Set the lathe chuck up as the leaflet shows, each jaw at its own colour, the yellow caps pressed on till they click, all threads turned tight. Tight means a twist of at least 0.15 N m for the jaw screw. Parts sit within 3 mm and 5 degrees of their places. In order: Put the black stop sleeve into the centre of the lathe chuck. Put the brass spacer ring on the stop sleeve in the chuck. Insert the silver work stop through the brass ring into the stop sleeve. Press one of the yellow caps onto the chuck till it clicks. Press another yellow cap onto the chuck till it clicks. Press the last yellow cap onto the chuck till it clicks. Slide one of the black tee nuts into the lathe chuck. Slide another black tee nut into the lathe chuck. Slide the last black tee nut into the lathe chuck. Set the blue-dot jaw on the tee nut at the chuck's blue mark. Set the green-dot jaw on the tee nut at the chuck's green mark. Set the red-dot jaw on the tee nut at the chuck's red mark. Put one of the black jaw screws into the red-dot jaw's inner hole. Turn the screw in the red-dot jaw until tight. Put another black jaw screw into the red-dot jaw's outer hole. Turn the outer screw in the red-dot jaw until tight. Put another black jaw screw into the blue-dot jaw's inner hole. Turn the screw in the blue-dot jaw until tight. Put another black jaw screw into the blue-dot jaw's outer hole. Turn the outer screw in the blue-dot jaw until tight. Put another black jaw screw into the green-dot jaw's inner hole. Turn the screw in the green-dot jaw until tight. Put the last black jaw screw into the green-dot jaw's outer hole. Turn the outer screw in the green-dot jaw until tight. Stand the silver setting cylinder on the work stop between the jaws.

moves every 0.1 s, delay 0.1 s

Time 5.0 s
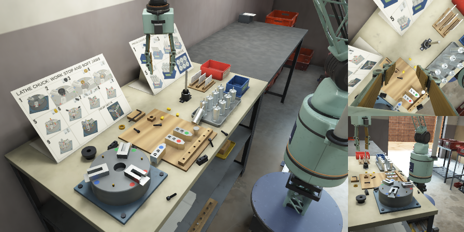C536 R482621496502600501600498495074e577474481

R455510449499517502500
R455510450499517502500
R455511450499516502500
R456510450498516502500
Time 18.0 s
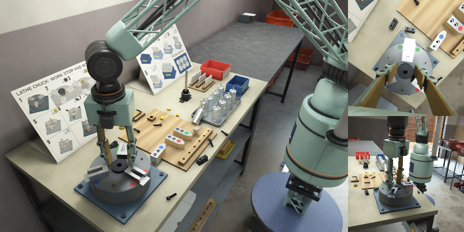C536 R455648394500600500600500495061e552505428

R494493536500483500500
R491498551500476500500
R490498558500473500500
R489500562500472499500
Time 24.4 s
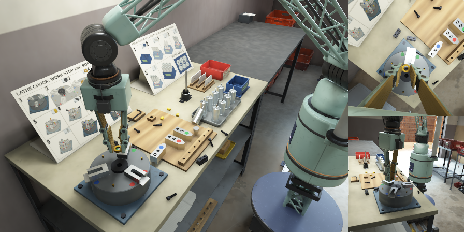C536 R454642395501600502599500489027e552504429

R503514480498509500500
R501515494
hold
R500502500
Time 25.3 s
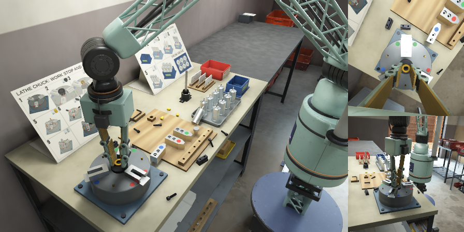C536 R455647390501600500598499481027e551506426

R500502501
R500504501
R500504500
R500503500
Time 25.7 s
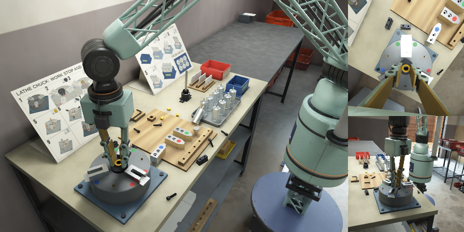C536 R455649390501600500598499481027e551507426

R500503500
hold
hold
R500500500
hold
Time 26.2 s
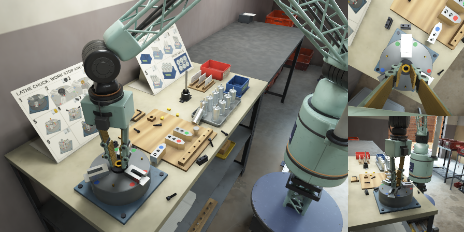C536 R455649390500600500598500481027e551507426

hold
hold
R500500500500500500510
R500500500500500500508
hold
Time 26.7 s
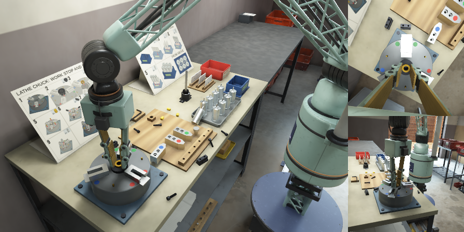C536 R455649390501600500598499481031e551507426

hold
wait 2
R502490502500502500500
R507481507500504500503
R521477520500509500500
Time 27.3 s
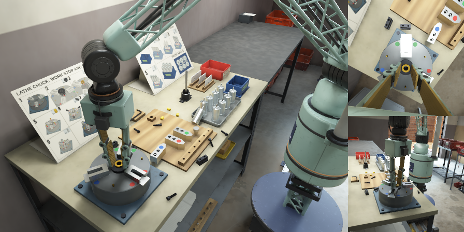C536 R455647391501600500598499480035e553504427

R535483532500515500500
R546487541500520500500
R549490543500521499500
R550495545500521498500
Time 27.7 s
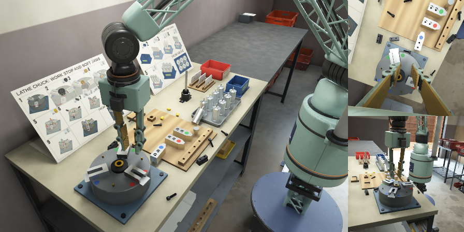C536 R470640404499600499591501458038e566487437

R550498545501521498500
R551499545501522498500
R551499546501522498500
R551500546501521497500
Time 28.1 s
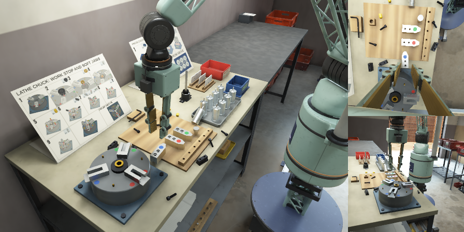C536 R491639423498600498573501432038e579474448

R550502545501521497500
R549508544502521497500
R542510538502518498500
R524508521502510498500
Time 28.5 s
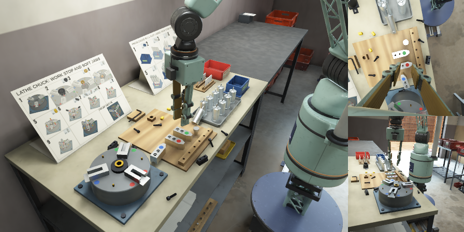C536 R512641442498600499550500413038e590466457

hold
hold
R499500500501500498500
hold
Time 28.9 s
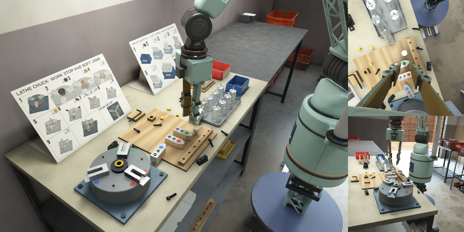C536 R515642445499600499545500411038e590466457

hold
R504506504500495500500
R508512509500491501500
R511518514499487501500
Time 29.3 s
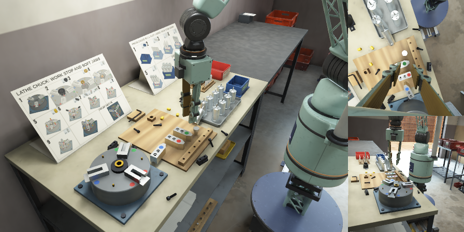C536 R516644446500600500549500413038e589467458

R512519515499484501500
R510516513500486502500
R508511508500491501500
R504505503
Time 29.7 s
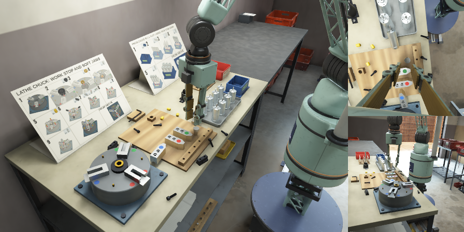C536 R520651452497600498565500424038e587468461

R501502501500499500500
hold
hold
hold
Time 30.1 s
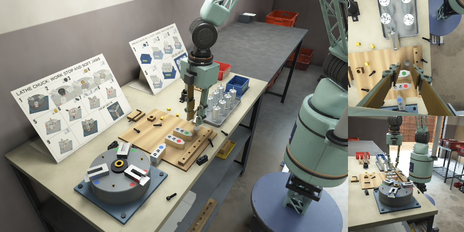C536 R521651452497600498566500425038e587468461

hold
R501508501
R502516501
R503520501
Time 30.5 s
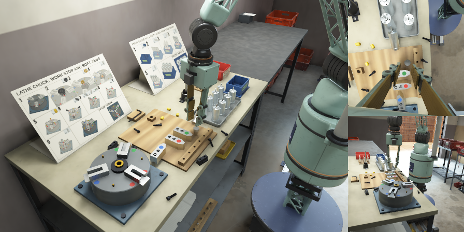C536 R521653452498600498566500425038e584469461

R503517500
R502514500
R500512500
R500506500
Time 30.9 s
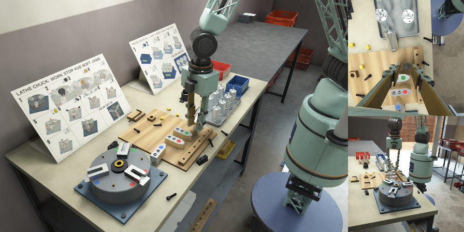C536 R522661452498600498566500425038e579473460

R500501500500500500475
hold
hold
hold
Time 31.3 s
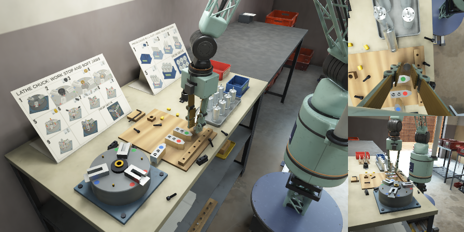C536 R522661452498600498566500425026e579473460

hold
hold
R500498500
R500489500
R499478498
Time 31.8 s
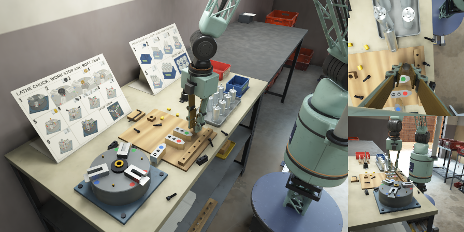C536 R522661452498600498566500425025e581472460

R492464491
R485458483
R486469484
R493487492
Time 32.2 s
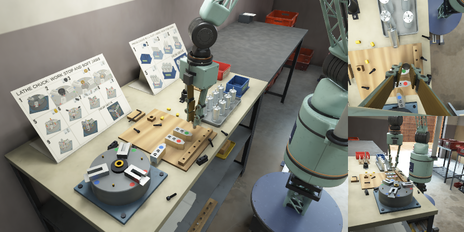C536 R518646448497600498566501425025e590466459

hold
R500500500
hold
hold
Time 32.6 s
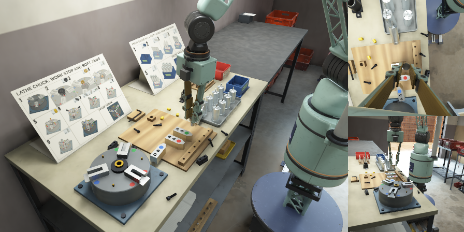C536 R517645447498600498566500425025e590466459

R492496493500499500500
R483493484500497500500
R473492474501494499500
R465494468501492499500
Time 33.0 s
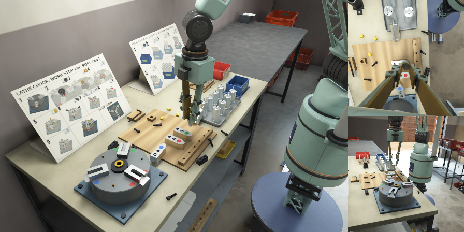C536 R514643444498600498568500426025e589467458

R460495464500491500500
R458495463499491501500
R459495462499490501500
R459495463499490501500
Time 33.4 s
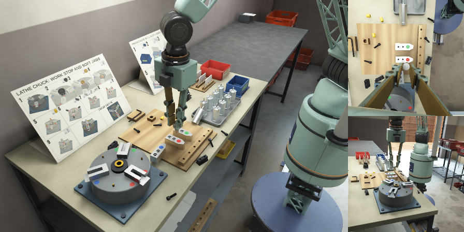C536 R497640428500600500577499436025e578475447

R459495462499490501500
R459495463499491502500
R459495463499491502500
R459495463499491502500
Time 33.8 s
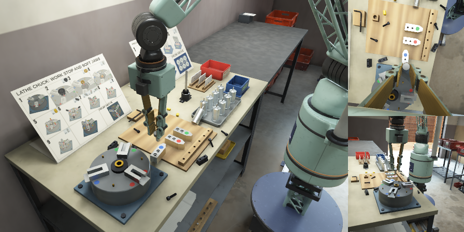C536 R480638412501600500585499448025e568485439

R458495462499490501500
R459495462499490501500
R460496465499491502500
R465497468499492502500
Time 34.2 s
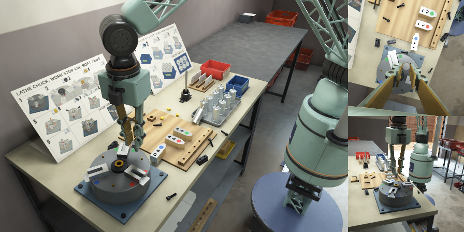C536 R465636398502600501591498459025e560494432

R476504478499495502500
R487511489499497502500
R496510497
hold
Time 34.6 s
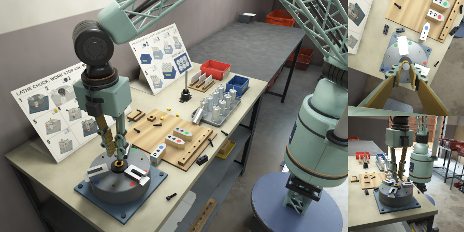C536 R454638389502600501594499467025e553504426

hold
hold
hold
hold
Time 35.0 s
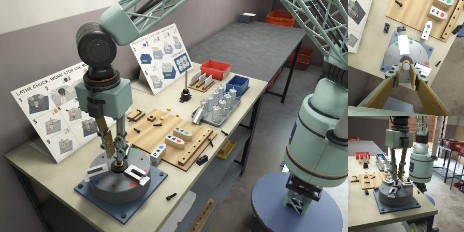C536 R454638389500600500594500467025e554503426

R500501500
R500503500
R500505500
R500505501
R500505501
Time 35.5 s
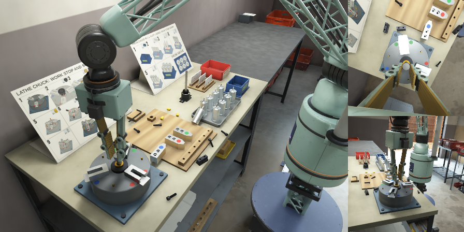C536 R454640389501600500594500467025e553504426

R500500500
hold
hold
hold
hold
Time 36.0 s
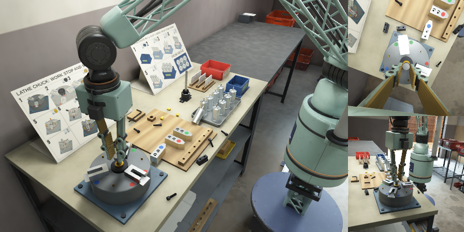C536 R454640389501600500594499467025e553504426

hold
hold
R500501500
R500502500
R500503500
hold
R500504500
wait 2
R500503501
hold
R501503500
R502504499
R501504499
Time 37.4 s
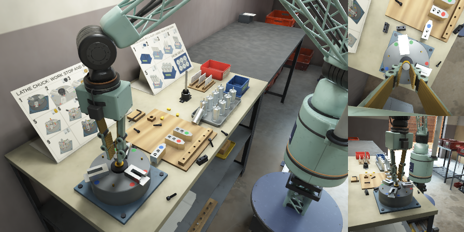C536 R454640389500600500594500467025e553504426

R499503499500500500500
hold
hold
R500502500
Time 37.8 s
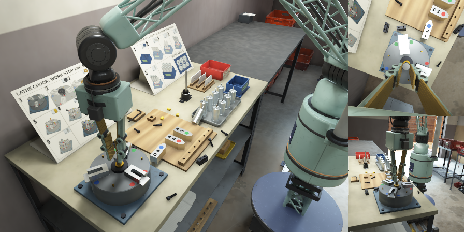C536 R454641388500600500594500467025e553504426

R499501500
R499502500
R500503500
R500504500
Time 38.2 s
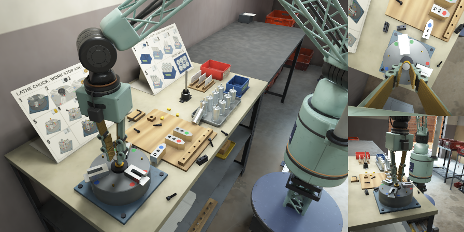C536 R454641388500600500594500467025e553505426

R500504500
R500505500
R500506500
hold
R500505500500500499500
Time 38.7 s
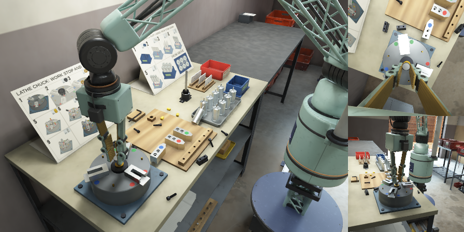C536 R454642389500600500594500467025e553505426

R500504500
hold
R500504500500500500500
R500500500
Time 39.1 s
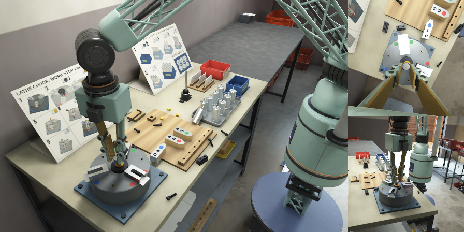C536 R454642389501600500594499467025e552505426

hold
hold
hold
hold
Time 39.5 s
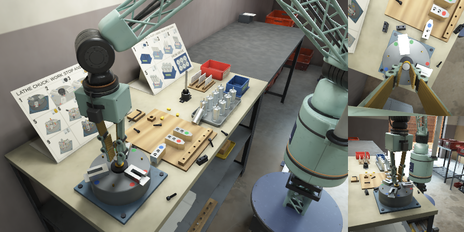C536 R454642389501600500594499467025e552505426

hold
R500500500500500501500
R501502500
R501504500500500501500
R500506500
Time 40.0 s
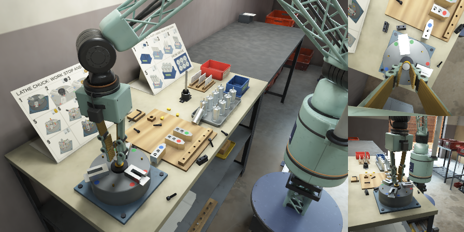C536 R454642389500600500594500467025e553504426

R500500500
hold
hold
hold
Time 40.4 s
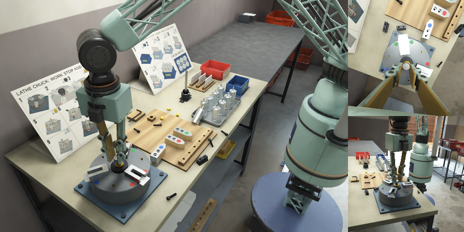C536 R454642389500600500594500467025e553504426

hold
hold
hold
R500502499
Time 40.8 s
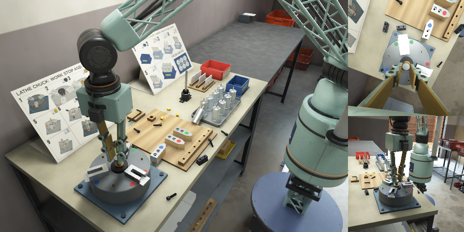C536 R454642389500600500594500467025e553505426

hold
R500503500
hold
hold
hold
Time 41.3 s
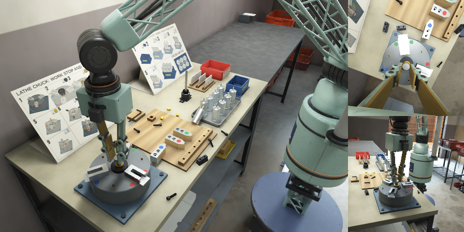C536 R454642389500600500594500467025e553504426

R500503499
hold
R501504499
R500503499
